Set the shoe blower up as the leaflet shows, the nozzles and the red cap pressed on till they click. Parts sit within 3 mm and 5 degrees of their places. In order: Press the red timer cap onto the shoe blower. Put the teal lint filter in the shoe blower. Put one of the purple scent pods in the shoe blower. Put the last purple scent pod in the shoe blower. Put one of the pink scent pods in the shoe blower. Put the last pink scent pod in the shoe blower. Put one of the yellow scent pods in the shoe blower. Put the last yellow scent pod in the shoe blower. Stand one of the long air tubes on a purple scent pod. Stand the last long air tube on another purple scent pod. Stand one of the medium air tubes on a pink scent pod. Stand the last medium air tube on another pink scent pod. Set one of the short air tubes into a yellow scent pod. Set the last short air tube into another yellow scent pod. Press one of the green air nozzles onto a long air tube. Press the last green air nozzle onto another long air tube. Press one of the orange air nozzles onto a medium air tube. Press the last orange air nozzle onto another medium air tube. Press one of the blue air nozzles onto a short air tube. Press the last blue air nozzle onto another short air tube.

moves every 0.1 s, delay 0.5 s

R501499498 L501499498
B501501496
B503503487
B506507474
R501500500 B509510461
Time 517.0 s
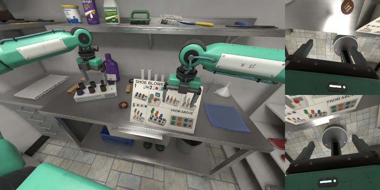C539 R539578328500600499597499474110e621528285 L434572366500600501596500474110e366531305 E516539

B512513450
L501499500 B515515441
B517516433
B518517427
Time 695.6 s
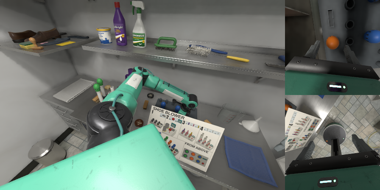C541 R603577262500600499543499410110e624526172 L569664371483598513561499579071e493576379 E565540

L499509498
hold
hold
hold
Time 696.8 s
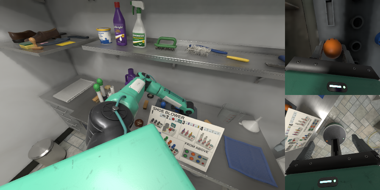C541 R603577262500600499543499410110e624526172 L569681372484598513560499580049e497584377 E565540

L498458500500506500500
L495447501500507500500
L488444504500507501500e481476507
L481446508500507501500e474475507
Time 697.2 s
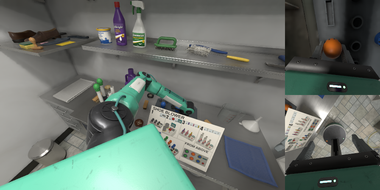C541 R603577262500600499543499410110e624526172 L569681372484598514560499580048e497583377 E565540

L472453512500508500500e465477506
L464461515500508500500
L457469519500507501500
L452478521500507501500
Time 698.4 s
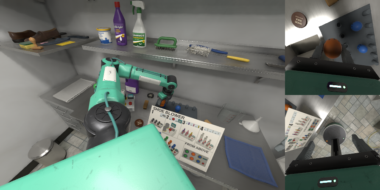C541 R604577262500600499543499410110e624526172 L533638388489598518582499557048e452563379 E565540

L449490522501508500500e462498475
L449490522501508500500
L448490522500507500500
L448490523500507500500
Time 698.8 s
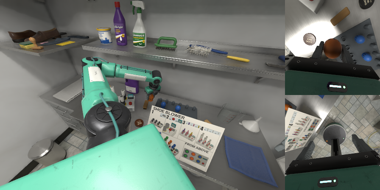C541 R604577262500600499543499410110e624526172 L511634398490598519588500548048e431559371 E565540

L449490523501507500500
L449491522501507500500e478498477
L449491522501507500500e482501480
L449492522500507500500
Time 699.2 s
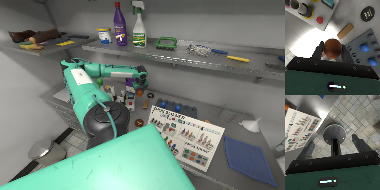C541 R604577262500600499543499410110e624526172 L487630409493598520593499536048e410556357 E565540

L448494522500508501500
L448495522501508501500
L449496523501507500500e492503489
L450498522501507500500e495506493
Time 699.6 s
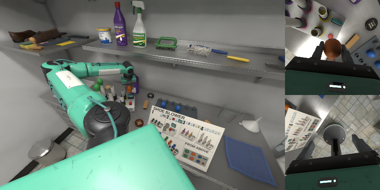C541 R604577262500600499543499410110e624526172 L467627418495598521596499527048e402555349 E565540

L456499519501507500500
L466500514500508501500
L478500508500506501500
hold
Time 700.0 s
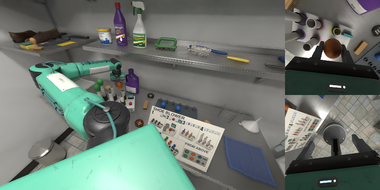C541 R604577262500600499543499410110e625527172 L445626428497598521599500516048e396555341 E565540

L498498499
hold
hold
L499506499
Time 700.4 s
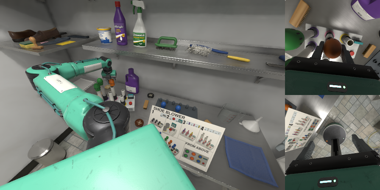C541 R604576262500600499543499410110e625526172 L428625436499598521600500505048e395555339 E565540

L499514499
L499516499500501500500
L500514498
L500513498
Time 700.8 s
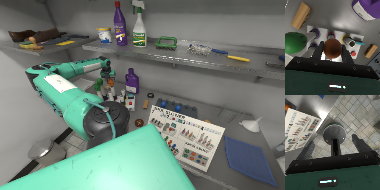C541 R604576262500600499543499410110e625526172 L427625436499598522600500504048e394555339 E565540

L499513498
L499514498
L499515499
L499515500
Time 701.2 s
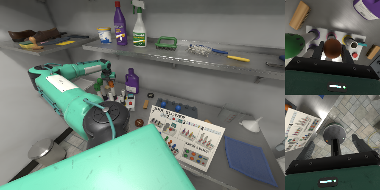C541 R604576262500600499543499410110e625526172 L427631436499598521600500504048e395556340 E565540

L499512499
hold
hold
L499506500
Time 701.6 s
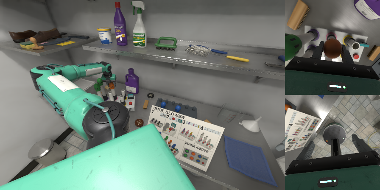C540 R604576263500600499543500410110e624526173 L427635437499597523600500503048e395557341 E565540

L499500500498500499514e500503500
L499499499e500503500
Le500501500
hold
L500493496
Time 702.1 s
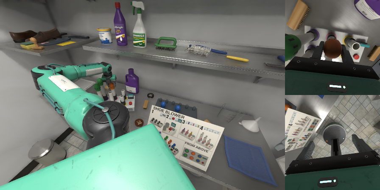C540 R604577263500600499543500410110e624526174 L427635438499597523600501503048e395557342 E565540

L500480498
L499466500
L499454500500499500500
L503451497499498500509e499493498
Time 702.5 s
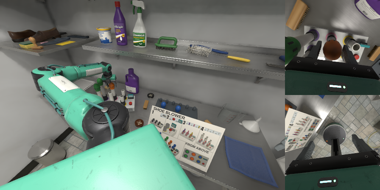C541 R604577262500600499543499410110e625526171 L427636436499598521600500503062e396558340 E565540

L521460488498497499500e501494501
L540472480498497499500e503494504
L550487476498497500500
L553497475498497500500
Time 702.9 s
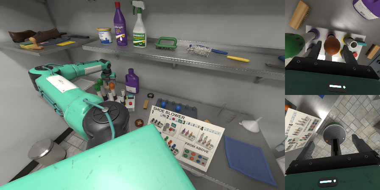C541 R604577262500600499543499410110e625526172 L427628437499598521600500504062e395556340 E565540

L552504475498497499500
L551506475498497499500
L551507475498497499500e514505518
L551508475
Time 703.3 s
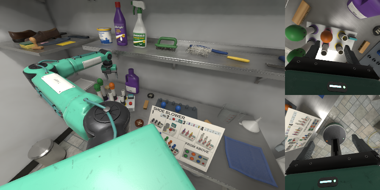C541 R604577262500600499543499410110e625526172 L436612433499598519600499507071e395553339 E565540

L551508475499498499500
L551507475498497500500
L551507475498497500500
L551507475498497499500
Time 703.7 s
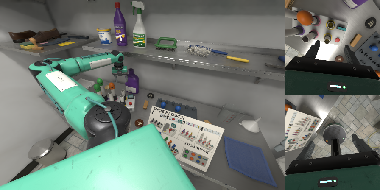C541 R604577262500600499543499410110e625526172 L458613423499599517599499512071e398552343 E565540

L551507475498497499500e530508526
L550507475498497499500e532511526
L550507476498497499500
L551507476
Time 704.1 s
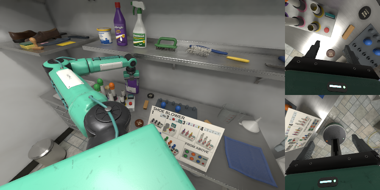C541 R604577262500600499543499410110e625526172 L480616413499599515599499516071e405553352 E565540

L551508475499498500500
L551507475498497500500
L551507475498497499500
L551507475499497499500
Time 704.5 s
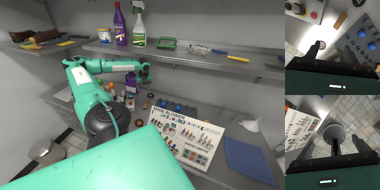C541 R604577262500600499543499410110e624526172 L505620402499599512598499521071e421557365 E565540

L551507475499497499500
L551507475498497499500
L551507476498498499500
L550507476499498499500e555509507
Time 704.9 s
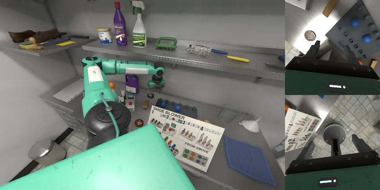C541 R604577262500600499543499410110e624526172 L525623394499600510597499525071e434559373 E565540

L550507475499497499500e556508504
L551507475499497499500e557508501
L551507476499497499500e556508498
L551507476499497499500
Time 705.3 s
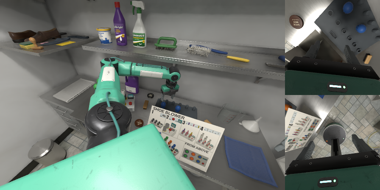C541 R604577262500600499543499410110e624526172 L547627384499600507596499529071e455563380 E565540

L550508476499497499500
L549509476498498499500
L542512479498498499500
L533515483499497499500
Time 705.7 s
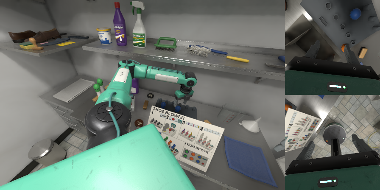C541 R604577262500600499543499410110e624526172 L569631374500600505594499533071e477567382 E565540

L518523490
L506533495
L499544498e508517494
L499548499e508518493
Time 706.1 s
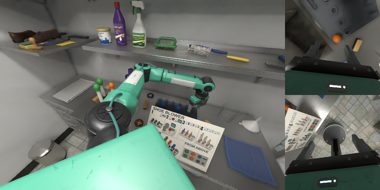C541 R603577262500600499543499410110e624526172 L591634364500600502593499537071e500571379 E565540

L499541499e507517493
L499530498
L499515499
hold
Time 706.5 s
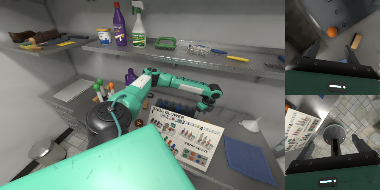C541 R603577262500600499543499410110e623526172 L601645360500600501592499539071e509577375 E565540

hold
hold
L500510499
L500521499
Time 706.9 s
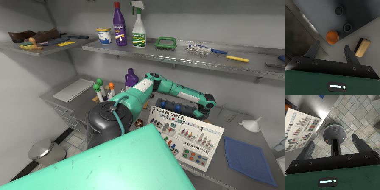C541 R603577262500600499543499410110e623526172 L601663360501600501592499539071e511583372 E565540

L499530498
L499532498
L499528498
L499519499
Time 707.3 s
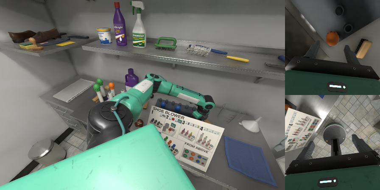C541 R603577262500600499543499410110e624526172 L601664360501600501592499539071e511584373 E565540

L499509499
hold
hold
hold
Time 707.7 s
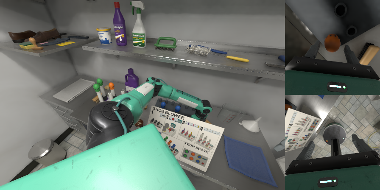C541 R603577262500600499543499410110e623526172 L601678360500600501592499539071e513591369 E565540

L500499499500500500460
L500499499500500500460
L499499499500500500460
L499498499500500500490
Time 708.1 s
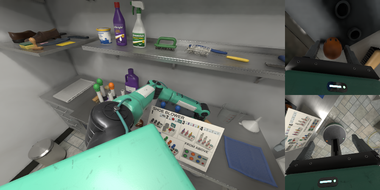C541 R603577262500600499543499410110e624526172 L601682360501600501592499539071e514593369 E565540

L499489499500501500490e503492502
L500473499500502500490
L498457499500502500500
L494448500500502500500
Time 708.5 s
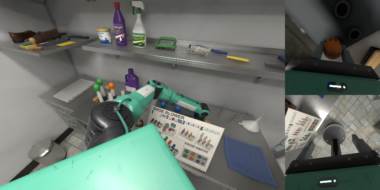C541 R603577262500600499543499410110e624526172 L601682360501600501592499539048e514593368 E565540

L487445503500503500500
L479446506500503501500e480476513
L470453509500503501500e471476514
L461461511e464481513
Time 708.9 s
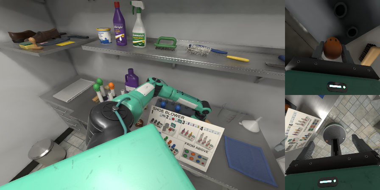C541 R603577262500600499543499410110e623526172 L601674360501600501593499537048e513589370 E565540

L454472513499502501500e456484512
L449480515499503500500
L446487516500503500500
L445491516500503501500
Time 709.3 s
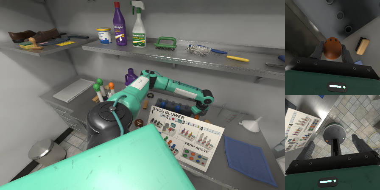C541 R603577262500600499543499410110e623526172 L592649363501600501594499533048e501577378 E565540

L445493516500503501500
L446493516
L447492516500502500500
L446492516500503500500
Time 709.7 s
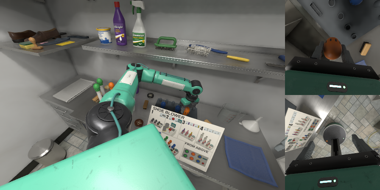C541 R603576262500600499543499410110e624526172 L574641368501600501595498530048e486571381 E565540

L445492516500503501500
L445492516500503501500
L446492516500503500500
L446493516500502500500
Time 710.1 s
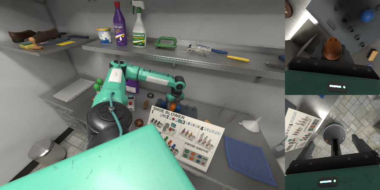C541 R604576262500600499543499410110e624526172 L551638376501600501596499527048e462567381 E565540

L446493516500502500500
L446492516500503500500e461488476
L446492516500503500500e462490474
L446492516500502501500
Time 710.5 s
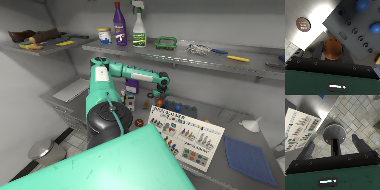C541 R604576262500600499543499410110e624526172 L528635383500600501598499522048e440561375 E565540

L446492516500502501500
L446492516500503500500
L446492516500503500500
L445492517500502500500e478494475
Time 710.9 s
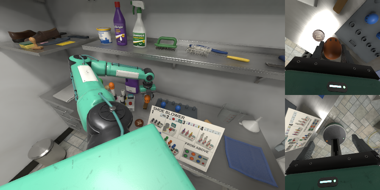C541 R604577262500600499543499410110e624526172 L505632390501600501598499518048e420554365 E565540

L446493516501502500500e480498476
L446494516501503500500
L445494516501503501500
L445494517500503501500
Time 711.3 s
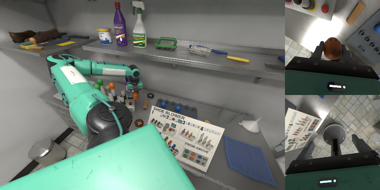C541 R604577262500600499543499410110e625526172 L482630398501600500599499514048e406550353 E565540

L447495516
L449496515500502500500e492503488
L454497513501503500500
L464498510501503501500
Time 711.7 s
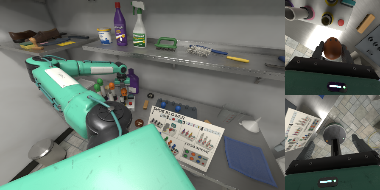C541 R604577262500600499543499410110e625526172 L458628405501600501599499510048e397548341 E565540

L477498506501502501500
L491499502
hold
hold
